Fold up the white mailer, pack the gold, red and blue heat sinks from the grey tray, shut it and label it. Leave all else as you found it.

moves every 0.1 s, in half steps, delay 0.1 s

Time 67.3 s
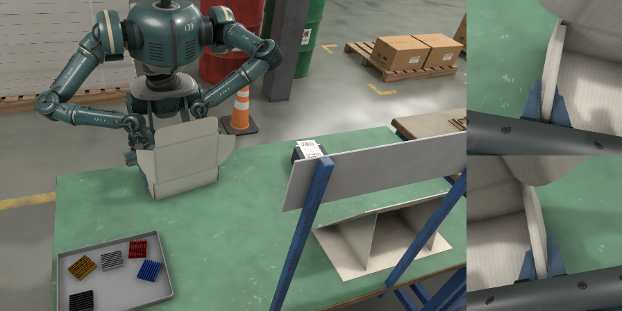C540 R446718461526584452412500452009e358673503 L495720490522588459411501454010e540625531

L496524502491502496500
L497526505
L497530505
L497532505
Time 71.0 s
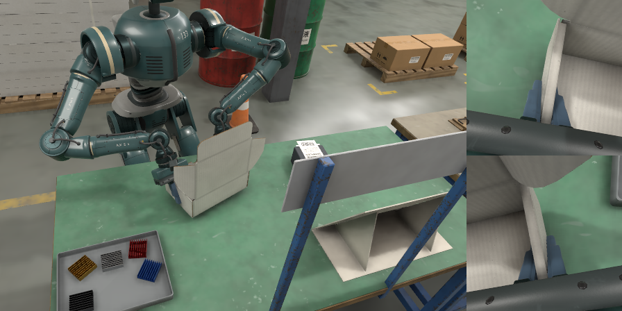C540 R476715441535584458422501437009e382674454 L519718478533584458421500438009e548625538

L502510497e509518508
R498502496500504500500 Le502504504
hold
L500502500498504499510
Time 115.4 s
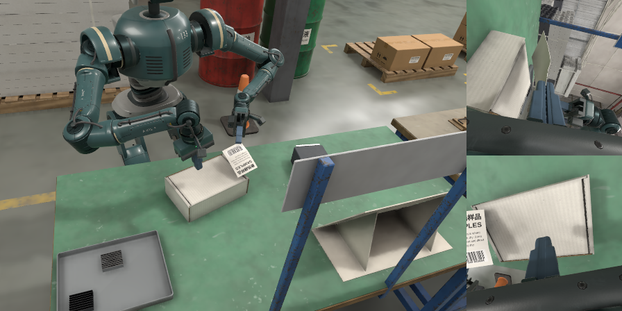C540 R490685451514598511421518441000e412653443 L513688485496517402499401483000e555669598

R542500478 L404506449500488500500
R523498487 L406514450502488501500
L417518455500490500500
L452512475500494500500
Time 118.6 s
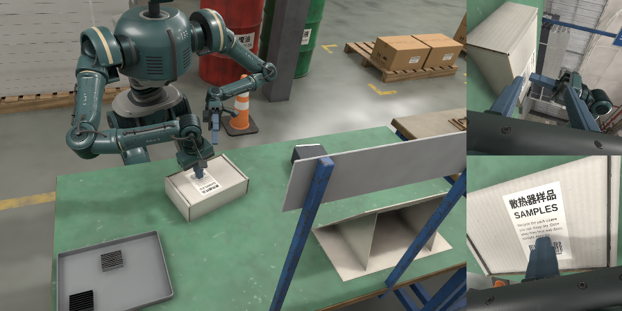C540 R488701460514599510421517441000e407661445 L498689496507517402501401483060e549676602

R488524514
R497516505
R499508502
hold
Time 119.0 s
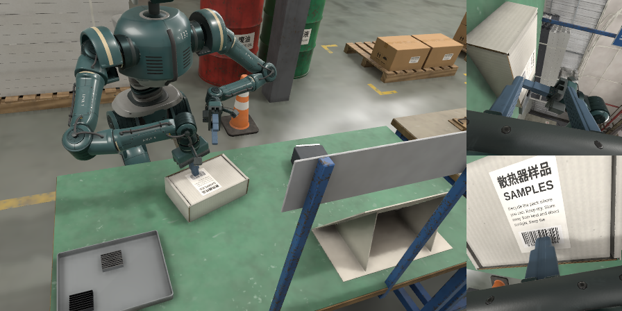C540 R484704465514599510421517441000e404663446 L498689496507517402501401483060e549677602

hold
R489470495502500501540
R476436489502500501540
R463424480501500498540
R449434475500500500540
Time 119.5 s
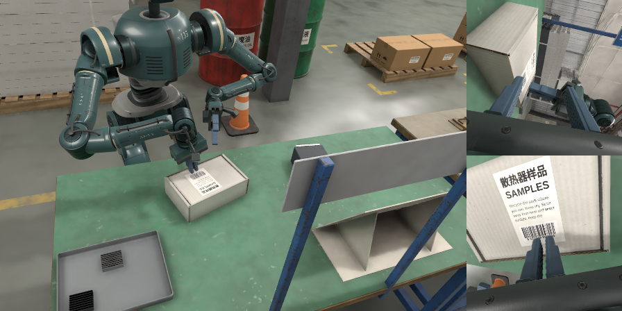C540 R482697463514599510421517441011e402661444 L498689496507517402501401483060e549677602

R439444468500500500540e445462489
R433452467
R430460464
R432468465
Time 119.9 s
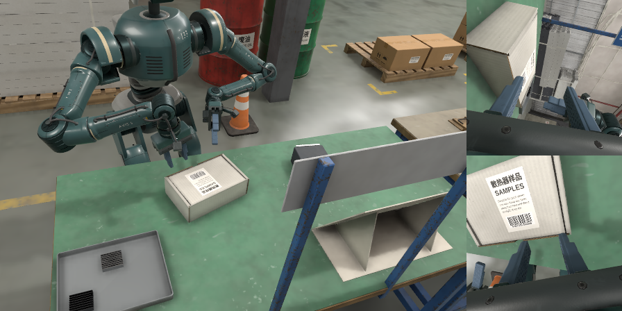C540 R469684457515598510421518441047e389653442 L498689496507517402501401483060e549677602

R457482478
R487494494
hold
hold
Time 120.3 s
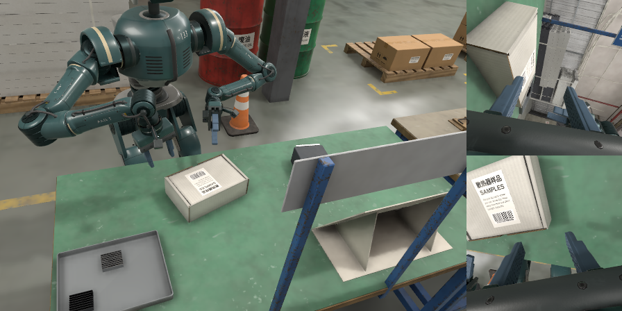C540 R459680453515598510421518441060e380650443 L498689496507517402501401483060e549677602

L541500511500514500500
L579500522500530500500
L580498525500530500500
L560498519502524501500
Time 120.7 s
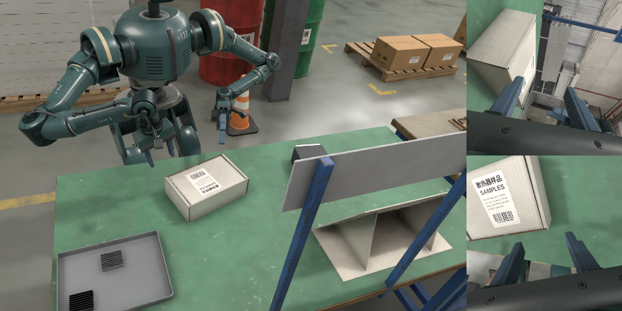C540 R459680453514598510421518441060e380650443 L507689498496517401499401483060e554665611

L550498515500520500500
L541502514500516500500
L523506509502508501500
L506502502
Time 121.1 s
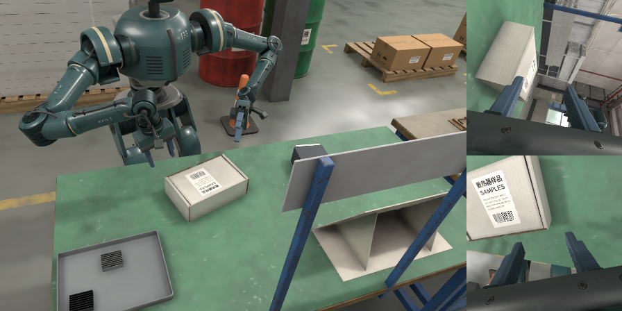C540 R459680453514598510421518441060e380650443 L519689502480517404496401483060e554654622

hold
hold
hold
hold
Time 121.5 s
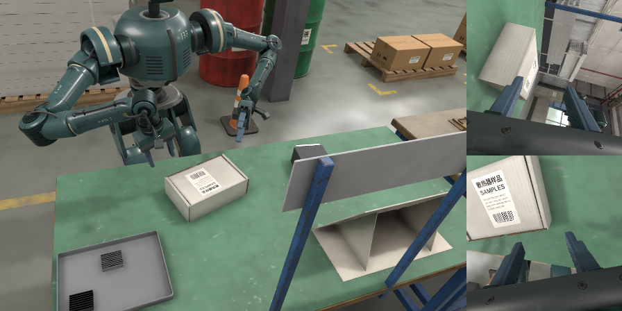C540 R459680453514598510421518441060e380650443 L519689502480517404497401483060e554654622

hold
hold
hold
hold
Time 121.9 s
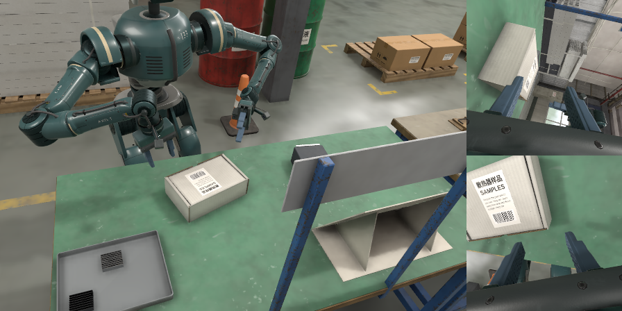C540 R459680453514598510421518441060e380650443 L519689502480517404497401483060e554654622

hold
hold
hold
hold
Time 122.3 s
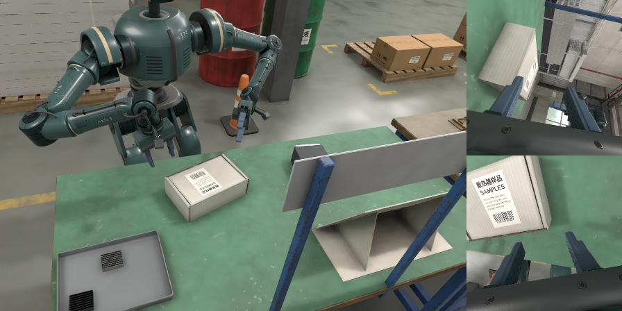C540 R459680453514598510421518441060e380650443 L519689502480517404497401483060e554654622

done
